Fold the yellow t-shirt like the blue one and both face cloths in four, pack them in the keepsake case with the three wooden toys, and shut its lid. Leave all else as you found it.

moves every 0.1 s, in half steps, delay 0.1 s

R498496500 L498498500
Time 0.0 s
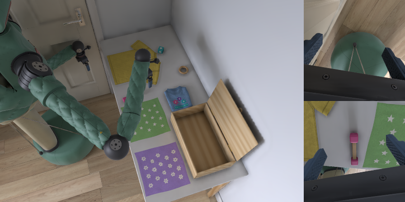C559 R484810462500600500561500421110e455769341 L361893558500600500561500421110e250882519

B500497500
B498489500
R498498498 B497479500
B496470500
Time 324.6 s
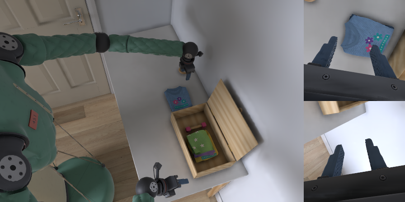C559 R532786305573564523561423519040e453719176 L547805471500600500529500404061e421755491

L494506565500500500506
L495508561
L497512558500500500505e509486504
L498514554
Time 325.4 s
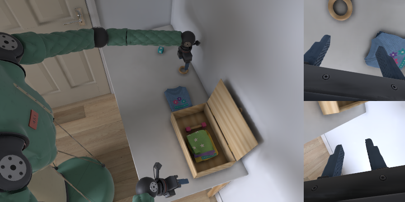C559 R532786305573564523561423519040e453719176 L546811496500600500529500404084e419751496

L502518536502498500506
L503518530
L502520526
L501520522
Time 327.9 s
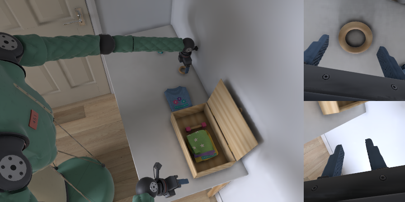C559 R532786305573564523561423519040e453719176 L551839510500600500530500405089e429755485

L498522500
L496518501
L496510501
hold
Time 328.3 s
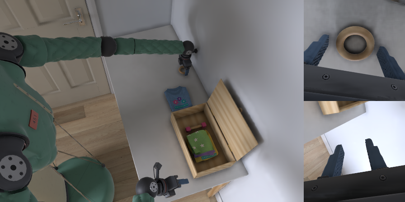C559 R532786305573564523561423519040e453719176 L551845510500600500530500405089e431755482

hold
L498496498500500500496
hold
L498496500500500500496
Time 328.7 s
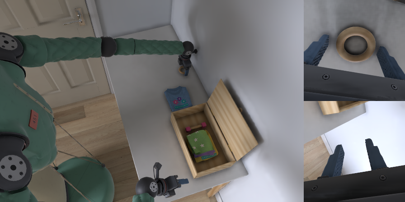C559 R532786305573564523561423519040e453719176 L551845510500600501530500405085e431756482

hold
L496496501500500500496
hold
L496498501500500500496
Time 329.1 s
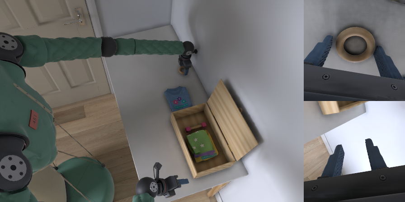C559 R532786305573564523561423519040e453719176 L551845510500600501530501405077e431755482

hold
L498496498500500498496
hold
L496498501500500500496
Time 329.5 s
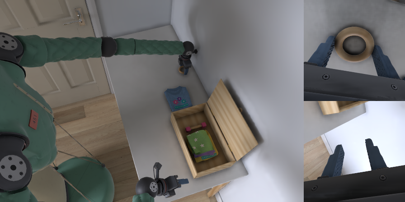C559 R532786305573564523561423519040e453719176 L551845510500600501530501405069e431756482

hold
L496496501500500500496
L496496501500500500505
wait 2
L496488499
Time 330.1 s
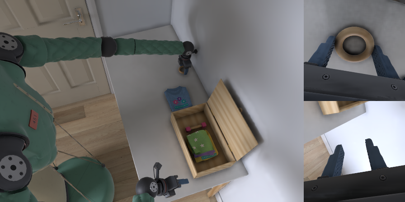C559 R532786305573564523561423519040e453719176 L551845510500600501530501405068e431756482

L495478497
L495474497e514486499
L495472497
L493470495
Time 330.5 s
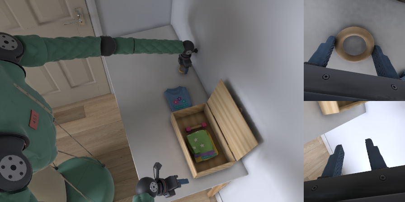C559 R532786305573564523561423519040e453719176 L551842509500600501530501405068e429755484

L494470491
L493468489
L493466485
L492464481
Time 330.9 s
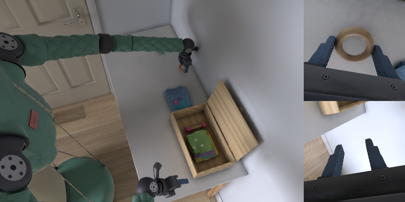C559 R532786305573564523561423519040e453719176 L550837508500600501530501405068e427754487

L493462479
L492464475
L491462471498502500500
L491462469498508500500
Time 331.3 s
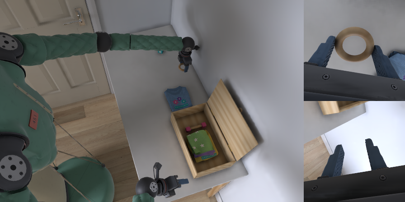C559 R532786305573564523561423519040e453719176 L549829502500600501530501405068e423755490

L492462465500516500500
L491462459500524500500
L490462457498528500500
L492462455498532500500
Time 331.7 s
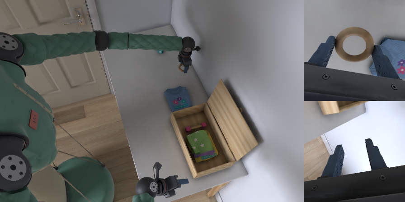C559 R532786305573564523561423519040e453719176 L548822496500600501522501402068e420754492

L493462452500534500500e512486499
L495462448500534500500
L496464446498534500500
L496468444498534500500
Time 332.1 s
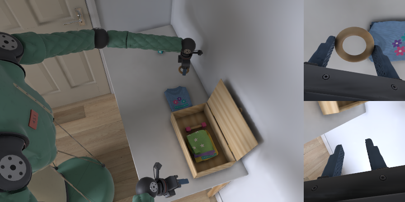C559 R532786305573564523561423519040e453719176 L547813484500600501494501400068e420752495

L497466439500534500500
L497470439500534500500
L499472439500536500500
L500474436500538500500
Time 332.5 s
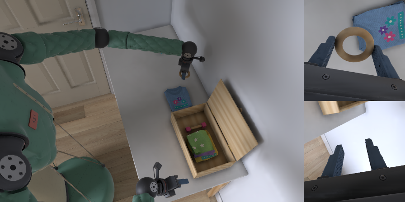C559 R532786305573564523561423519040e453719176 L546806471500600501468501405068e421751494

L500476434500536500500
L502480436498534500500
L503482438498534500500
L504484436500536500500
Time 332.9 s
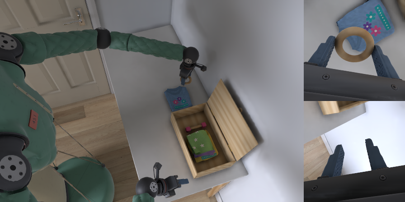C559 R532786305573564523561423519040e453719176 L547802456500600500444501417068e425750492

L504488438500536500500e537490475
L505492439500536500500
L506494443500534500500
L508498443500534500500
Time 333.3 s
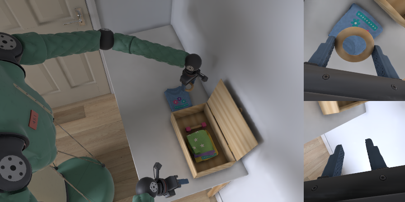C559 R532786305573564523561423519040e453719176 L549800443500600501423501436068e430749489

L509502447500536500500
L507506449500534500500
L508508451498532500500
L508510455498524500500
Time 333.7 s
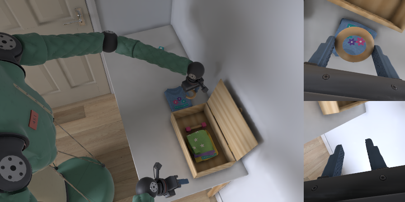C559 R532786305573564523561423519040e453719176 L551801430500600501409500458068e435748484

L509514459500516498500
L510518461
L509522467
L508524470
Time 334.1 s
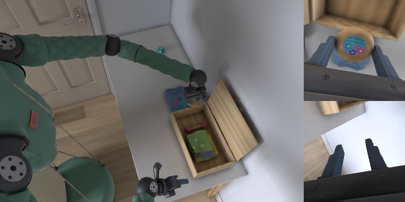C559 R532786305573564523561423519040e453719176 L553804422500600500404500470068e439749478

L506526474
L505528476
L504530481
L505530485
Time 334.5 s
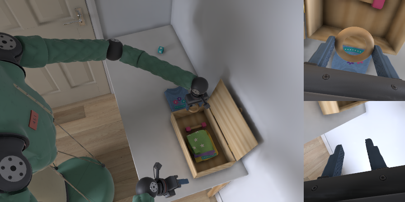C559 R532786305573564523561423519040e454719176 L556811415500600500405500470068e442752472

L503532487
L502534491
L501534494
L501530496
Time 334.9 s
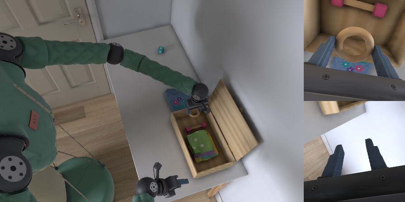C559 R532786305573564523561423519040e454719176 L557819411500600500405500470068e443755468

L501530496
L500530500
L498528502e514502479
L498516502
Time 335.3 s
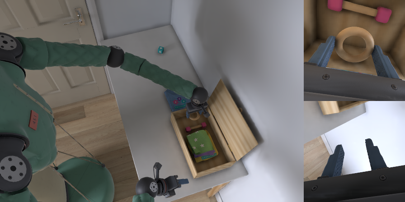C559 R532786305573564523561423519040e454719176 L558826411500600500405500470068e443757465

hold
hold
L498502500
L498510500
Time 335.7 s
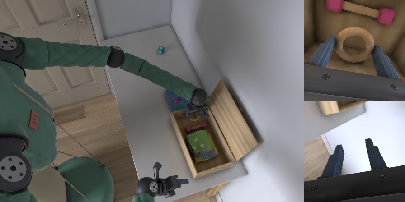C559 R532786305573564523561423519040e454719176 L558829411501600500405501470068e443757465

L498516500
L498518500
L496520501
L496522501
